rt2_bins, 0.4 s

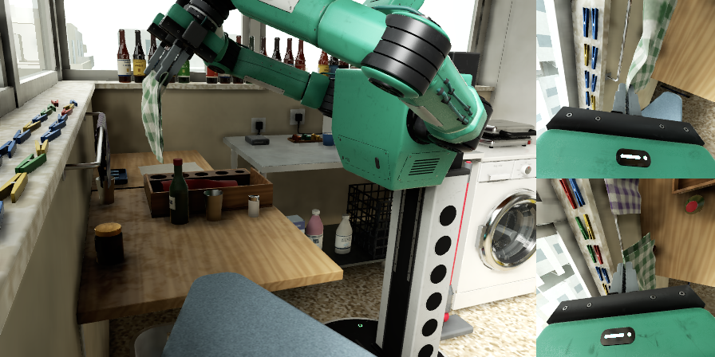R 687 -94 408, 57 -3 -82, -82 4 -57, 3. L 695 117 407, 57 -4 -82, -82 4 -57, 3. Camera 828 925 450, -38 -88 -28, -92 39 3

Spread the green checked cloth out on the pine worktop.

0 121 143 67 129 132 127 243 122 144 67 129 133 128 244
